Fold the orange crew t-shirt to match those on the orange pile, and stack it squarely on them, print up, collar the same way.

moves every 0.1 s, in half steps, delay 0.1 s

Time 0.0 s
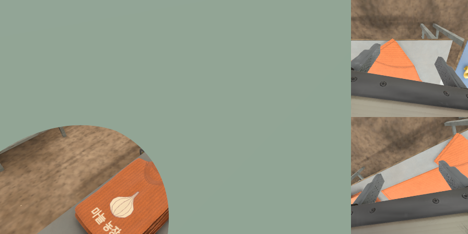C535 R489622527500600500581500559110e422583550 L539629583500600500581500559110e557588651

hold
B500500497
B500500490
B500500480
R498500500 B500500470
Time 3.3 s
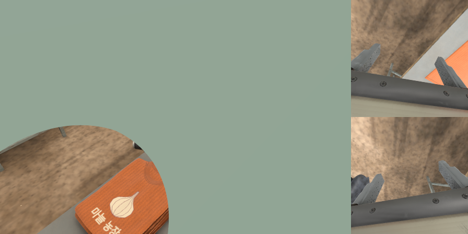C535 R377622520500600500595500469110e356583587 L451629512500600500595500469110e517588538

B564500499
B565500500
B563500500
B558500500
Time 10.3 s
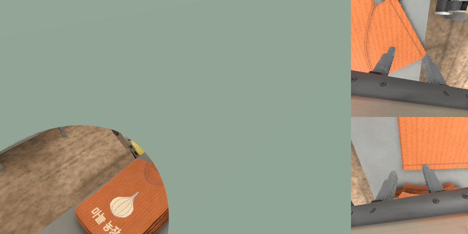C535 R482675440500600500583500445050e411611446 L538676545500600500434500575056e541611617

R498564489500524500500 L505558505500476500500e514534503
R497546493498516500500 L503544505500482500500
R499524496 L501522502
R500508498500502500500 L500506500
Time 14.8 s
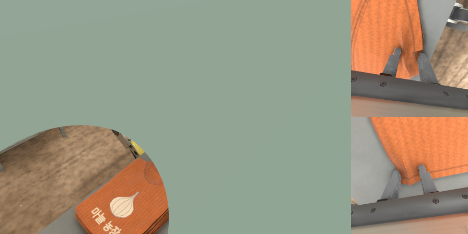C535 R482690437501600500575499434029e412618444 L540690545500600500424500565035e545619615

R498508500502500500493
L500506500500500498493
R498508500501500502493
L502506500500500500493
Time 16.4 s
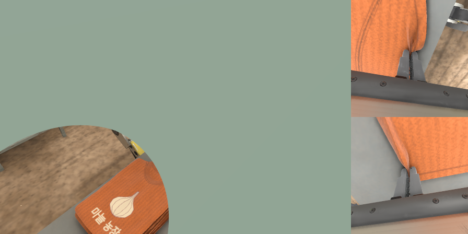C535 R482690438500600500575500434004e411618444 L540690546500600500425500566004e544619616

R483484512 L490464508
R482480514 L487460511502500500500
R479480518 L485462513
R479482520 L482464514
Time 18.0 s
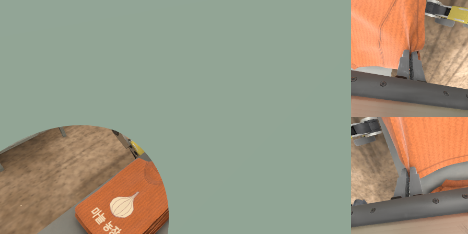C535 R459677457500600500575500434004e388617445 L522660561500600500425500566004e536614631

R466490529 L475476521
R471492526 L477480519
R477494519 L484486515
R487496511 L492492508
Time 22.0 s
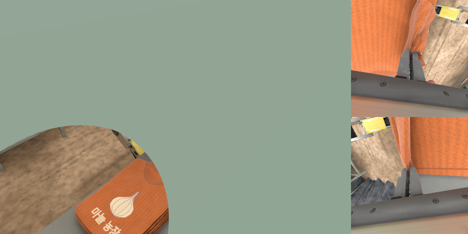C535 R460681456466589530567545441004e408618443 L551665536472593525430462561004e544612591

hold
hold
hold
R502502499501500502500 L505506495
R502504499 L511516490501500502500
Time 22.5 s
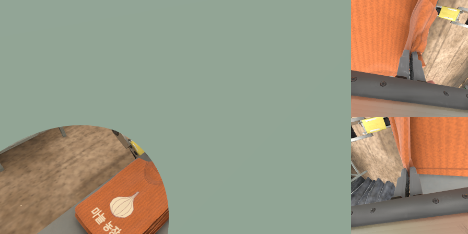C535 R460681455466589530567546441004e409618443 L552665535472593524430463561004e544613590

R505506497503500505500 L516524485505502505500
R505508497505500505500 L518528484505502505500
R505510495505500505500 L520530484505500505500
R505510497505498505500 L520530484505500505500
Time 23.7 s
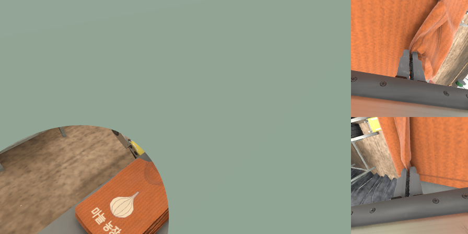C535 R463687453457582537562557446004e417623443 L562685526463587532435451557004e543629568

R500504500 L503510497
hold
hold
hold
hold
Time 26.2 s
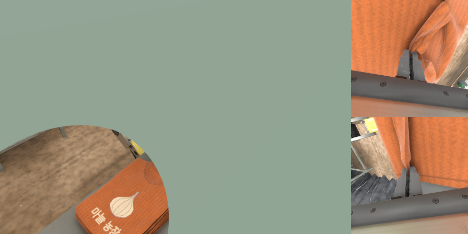C535 R465687452461586534565551444004e417621444 L564686524467590529432456559004e544628569

L510500492
R502500499499500498500 L503500497497500497500
hold
hold
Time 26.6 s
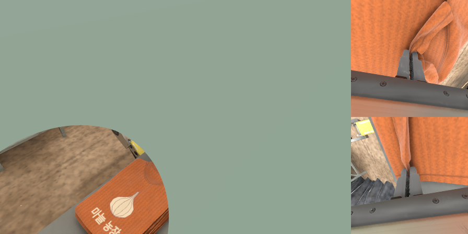C535 R466687451466589530567546441004e415621443 L566687523472593525430462561004e544627570

hold
R500502498500500500522 L500500500502500500522
hold
R500500500 L500500500500500500500
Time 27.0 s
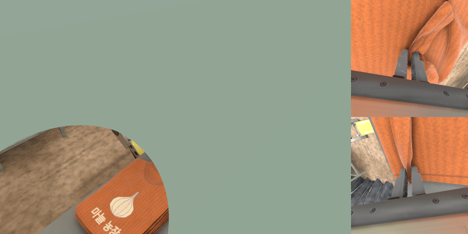C535 R466687451466589530567546441026e415621443 L566686523472593525430462561026e544628570

hold
hold
hold
hold
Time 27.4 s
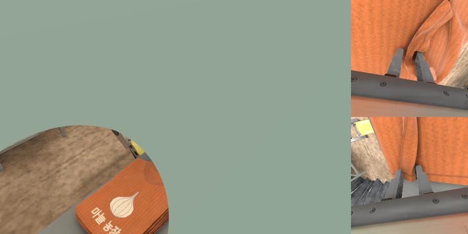C535 R466687451466589530567546441026e415621443 L566686523472593525430462561026e544627570

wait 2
R503502497494500492500 L505502497495500495500
R508502494489500487500 L512504493490500489500
R513502491484498482500 L519502488487500485500
R518502486481498477500 L524502485484500480500e503480523
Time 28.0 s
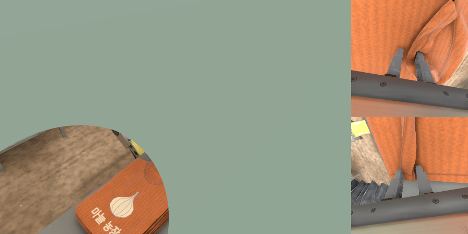C535 R468687449473594523571535439026e412620443 L568687521478596519428471563026e545626573

R518502484479500475500 L527502482481498477500e504480526
R519500482479500475500 L529502480481498477500e502482527
R523502481481500477500 L534502479481500477500e502488525
R524502479481500477500 L538500480479500476500
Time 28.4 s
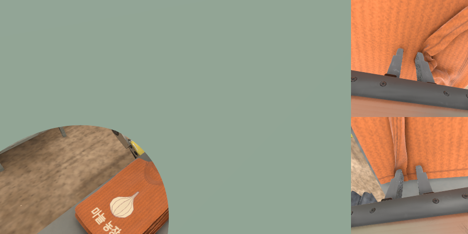C535 R472688445491599508575512435026e406619443 L575687517495600505424493565026e545622578

R524502479480500479500 L538500478480500479500
R525498479484500480500 L536498478482500479500
R528496478487500485500 L535496475486502482500
R528494478489500487500 L534494477489500487500
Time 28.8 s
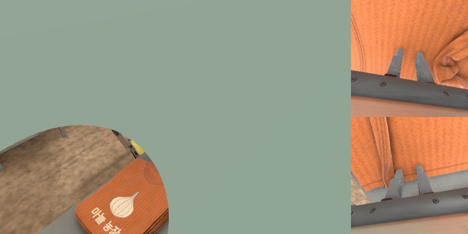C535 R478687441506600495575492435026e404619443 L583687512511599491425514565026e546622581

R523494481492500492500 L527494482492500490500
R516494485495500495500e507490504 L518494486494500492500
R510496492e503492503 L508496492
L502498499
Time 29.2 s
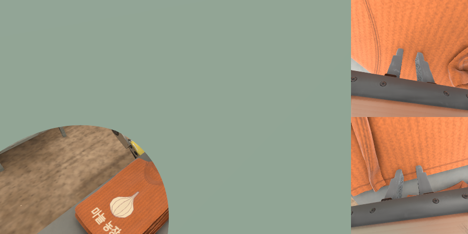C535 R482686437511599491575486435026e405617444 L587686509516598486426521564026e546622580

hold
hold
R498496501500500500504 L498490501500492502504
R496490501 L497480503501484504500
R496482501501500502500 L495470505501476506500
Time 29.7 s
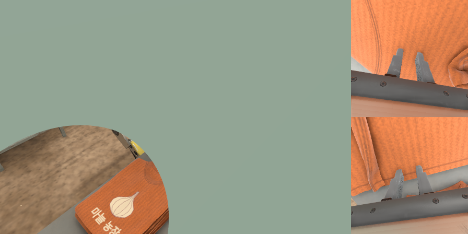C535 R481686437510599491575486435030e404617444 L587684509515598487423520561030e545621580

R495480503503500503500 L492466506500472508500
R495480505 L492466508502470509500
R493482504501502502500 L490468508502470509500
R493484504 L489472510502470509500
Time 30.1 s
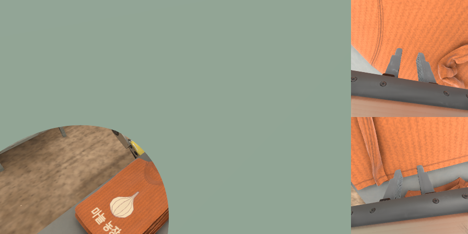C535 R480681438509599492575488435030e404616444 L585677511512599491411515543030e544618579

R493486504503500503500 L489476510500470508500
R493490504 L489482510500470508500
R493492504501500502500 L489488510503470507500
R492492506501500502500 L489492512503470505500
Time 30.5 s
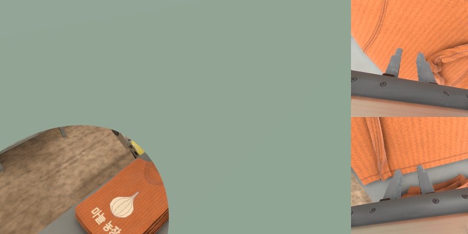C535 R478679439507600494575491434030e403615444 L583672513507600494403508522030e543616579

R492492506503500503500 L489494512501468504500
R490494506503500503500 L489494514501468504500e496486509
R490496508503500505500 L487496513501470504500e496484509
R490496508 L485494513501470504500
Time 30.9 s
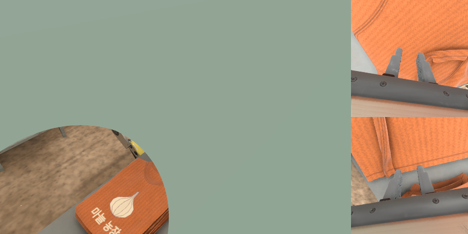C535 R477677440505600496575494434030e402615445 L580671516505600497400505498030e543613581

R492496508501500502500 L485496513501468504500
R490496508503500503500 L484496515501468502500
R487496509503500503500 L484496517501470504500
R487498509503500503500 L482498516501470504500
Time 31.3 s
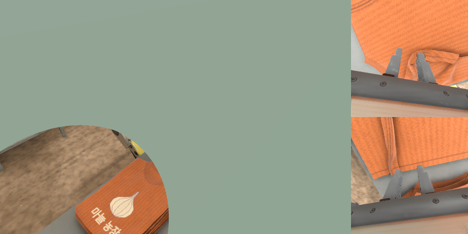C535 R474676442503600498575497434030e401615445 L577670519503600499404503474030e543611584

R487498509 L482498516501470504500e506504520
R487498511501500502500 L480500516501470502500
R487500511 L479502520501468502500
R487506513501500502500 L477506519500468502500
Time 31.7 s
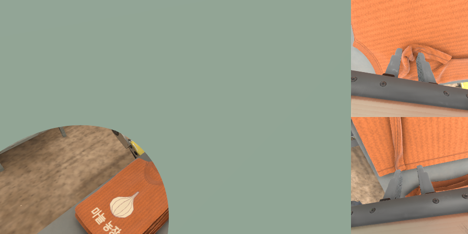C535 R472676445501600500575499434030e399615445 L573670522501600500412501452030e543611589

R485510513 L476510521500468502500
R484512515 L474516523502468500500e503504531
R484512515 L472518522500470500500e507512532
R487512513 L477516519500476500500e506510528
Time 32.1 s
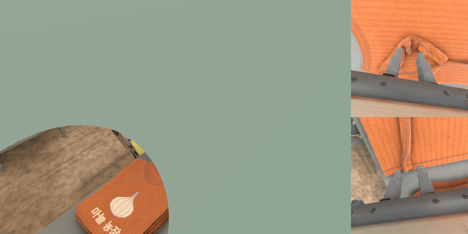C535 R468678448500600500575500434030e396616445 L567672527500600500426500432030e544611596

R490510508 L484512515500482500500e502502519
R493506503 L490506508
R498502501 L498502501
hold
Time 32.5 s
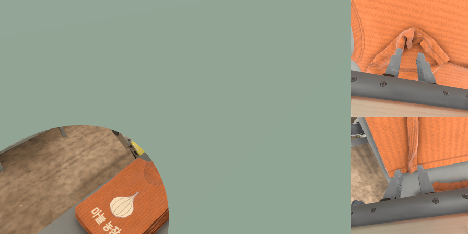C535 R466680449500600500575500434030e394617444 L564674530501600500434500425030e544612599

hold
R500506498500500500497 L500510500500500502493
R500512498500500500497 L500520500
R500518498 L502530499500500500497
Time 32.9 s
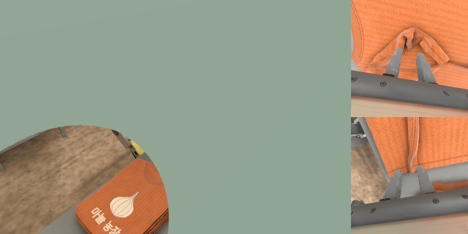C535 R466681449500600500575500434027e395617444 L564676530500600500434500425023e545613599

R499522498 L500536498
R499524498e502502499 L500538498
R500522498 L502536499
R502518499 L502530500
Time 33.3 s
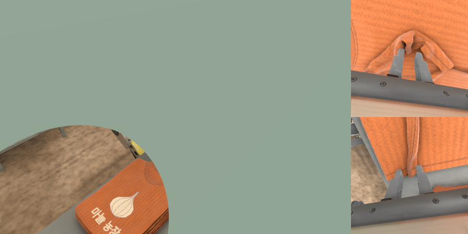C535 R466685449500600500575500434027e395618444 L564684529500600500434500425022e546616598

R500514498 L500522500
hold
R500502498
hold
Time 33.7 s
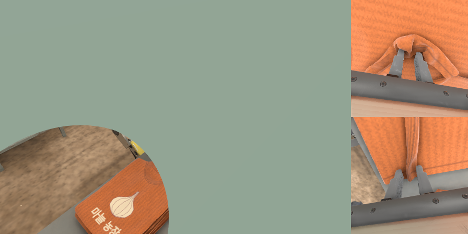C535 R466688448500600500575500434027e396619443 L565688529500600500434500425022e546617598

hold
R500500500500500500493 L500500500500500500493
hold
R500500500500500500493 L500500500500500500494
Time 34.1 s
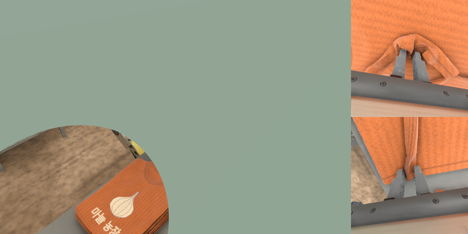C535 R466688448500600500575500434020e396619443 L565687529500600500434500425015e546617598

hold
R500500500500500500495 L500500500500500500497
hold
R500500500500500500497 L500500500500500500497
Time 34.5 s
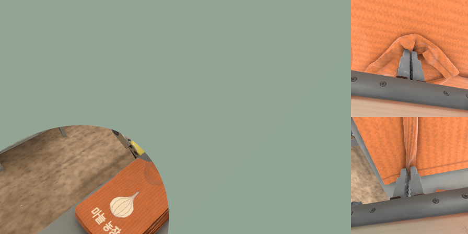C535 R466688448500600500575500434006e396619443 L565687529500600500434500425002e546617598

hold
hold
L500500500500500502504
R500500500500500500497
hold
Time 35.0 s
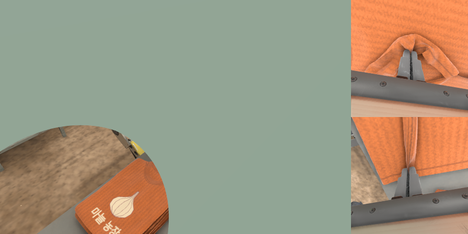C535 R466688448500600500575500434002e396619443 L565687529499600500434499425002e546617598

hold
R500500500500500500504
hold
hold
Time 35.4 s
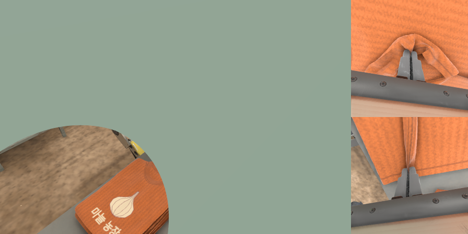C535 R466688448500600500575500434002e396619443 L565687529499600500434499425002e546617598

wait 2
R500498500501500504500 L502488499500500498500
R500496500506500508500 L503472497
R502496500510500511500 L508464492
R503496497511500513500 L513464491
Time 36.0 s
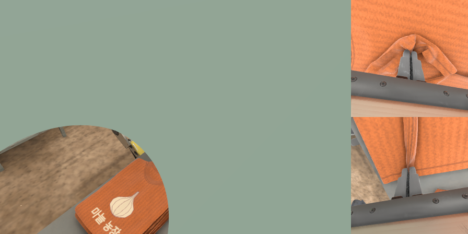C535 R467687448496600503575505434002e398618443 L565683529500600500434500425002e546615597

R505496495513498515500 L518470486502500500500
R505496495513500515500 L521478482503500503500
R506498493513500515500 L528486478507500506500
R508498492514500518500 L535492475507500506500
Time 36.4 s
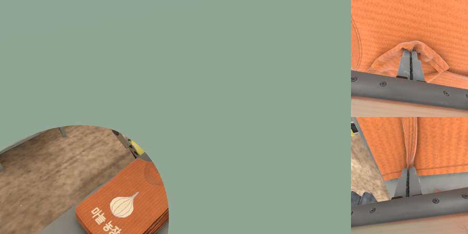C535 R467686447485598513574520435002e406619443 L569677525498600502434500425002e545615590

R508500492514500518500 L535498473505500505500
R508500492514500518500 L533504475504500507500
R508502492516500518500 L532514477506500508500
R511506490516500518500 L529526480507500506500
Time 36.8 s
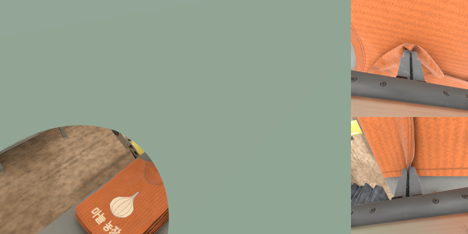C535 R469686445472593524570537439002e416621444 L577677520493600506434500425002e544620576

R510506492514500518500 L522532485505500503500
R507504496511500515500 L515534487
R503504497508500510500 L510530492500500500500
R500504498506500508500 L507524497
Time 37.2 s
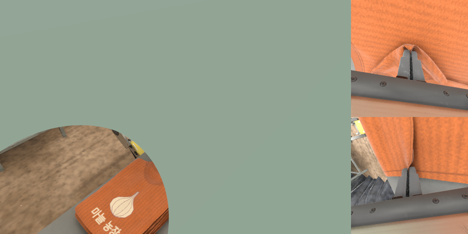C535 R471687444461586533565551443002e425624445 L581684516490599510434501425002e543626568

L502514499
hold
R500500498500500500500
hold
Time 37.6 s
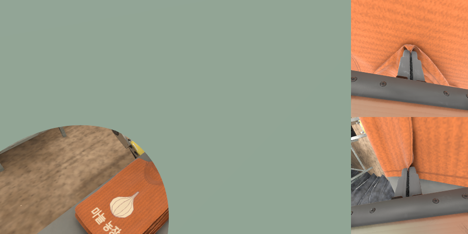C535 R471687444459584535563554445002e426625445 L581687516490599510434501425002e543627568

hold
hold
L492488506
L482476514
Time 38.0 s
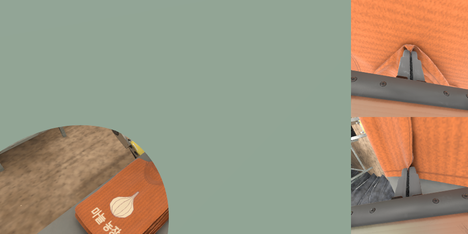C535 R471688444459584535563554445002e426625445 L581686517490599510434501425002e543626569

L474464523
L467460527500500502500
L464458529e501460549
L464458529e497462547
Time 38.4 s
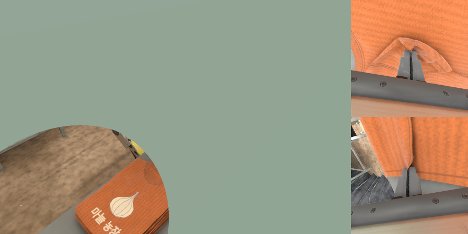C535 R471688444459584535563554445002e426625445 L574678522490599509434500425002e545618580

L464458531e497468547
L464458531e495470548
L464460529498500500500
L462460528
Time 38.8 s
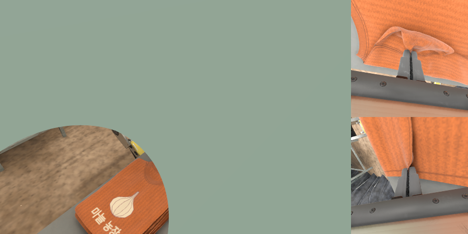C535 R471687444459584535563554445002e426625445 L566668529490599508434500425002e544611591

L462460530499500498500
L462460530499500498500
L462462532498500500500
L462466532498500500500
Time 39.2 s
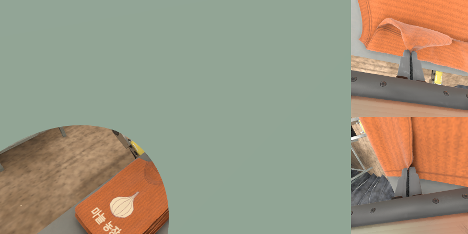C535 R471688444459584535563554445002e426625445 L558660536492599507434500425002e542607601

L462470532499500498500
L461472534499500498500
L459474535497500497500
L457476535495500495500e483492547
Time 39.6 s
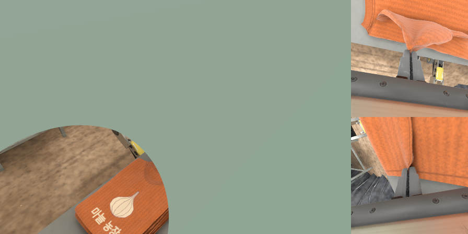C535 R471688444459584535563554445002e426625445 L549653543494600504434500425002e540606612

Re503494503 L457478535495500495500e481494547
L456480537497500495500e485500548
L456486539497500495500e487506546
L456492539497500497500e487510546
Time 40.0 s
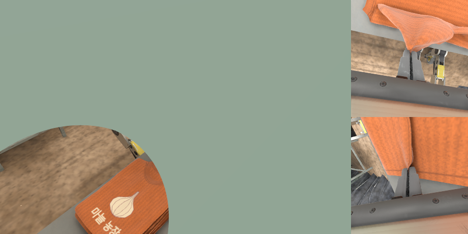C535 R471687444459584535563554445002e427624445 L539649552499600501434500425002e536605622

L456500539498500500500
L456504539
L464506531500500500500
L475506521
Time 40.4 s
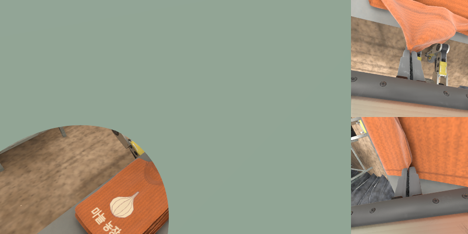C535 R471687444459584535563554445002e427624445 L530650560500600499434500425002e534609631

L485504511
hold
hold
hold
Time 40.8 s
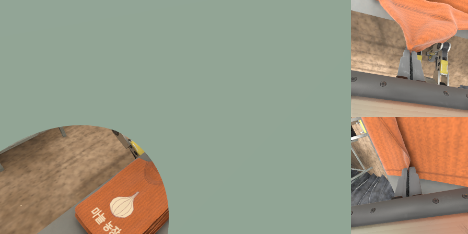C535 R471687444459584535563554445002e427624445 L528650561500600500434500425002e534610632

hold
hold
hold
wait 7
L497488503
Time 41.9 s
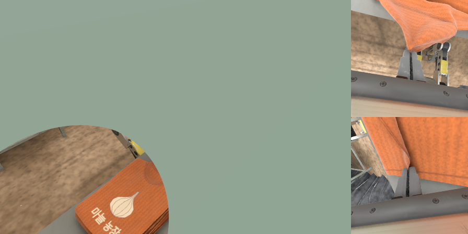C535 R471687444459584535563554445002e427624445 L529650561500600500434500425002e534610632

L495474505
L492464506
L489458510
L485458513
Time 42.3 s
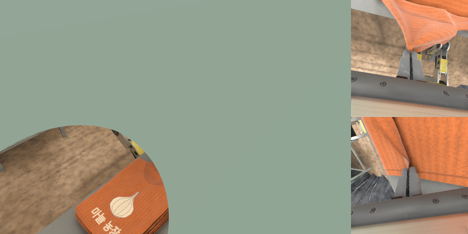C535 R471687444459584535563554445002e427624445 L527644562500600500434500425002e533608632

L482462516
L479464520e484484508
L476466521e483486510
L476484521e496504507
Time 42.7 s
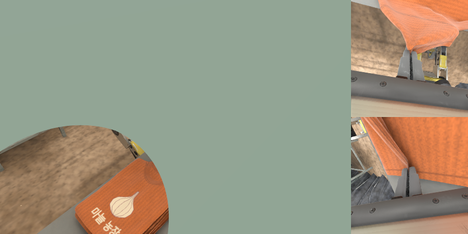C535 R471687444459584535563554445002e427624445 L523635566500600500434500425002e530605634

L479504520e506518508
L482520514502500500500e508520508
L487524509
L495516505
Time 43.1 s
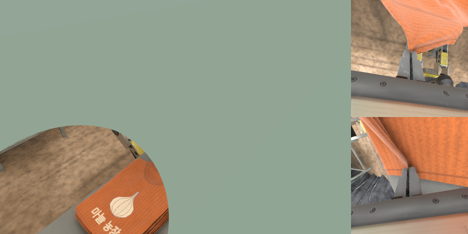C535 R471687444459584535563554445002e427624445 L519637570500600500434500425002e531609636

hold
hold
L500500500
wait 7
L511506490
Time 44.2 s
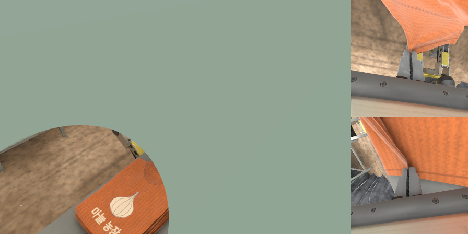C535 R471687444459584535563554445002e427624445 L518638570500600500434500425002e531609636

L522512478501500502500
L532516469503500505500
L537518464503500505500
L542518463505500505500
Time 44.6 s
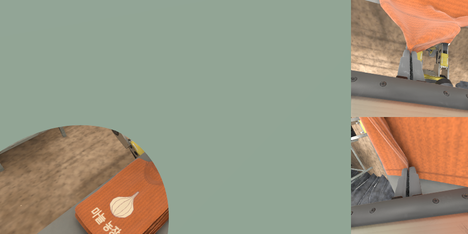C535 R471687444459584535563554445002e427624445 L525642564497600502434500425002e534608631

L542516461505500505500
L542514461506500508500e512484460
L542512461506500508500
L542512463506500508500
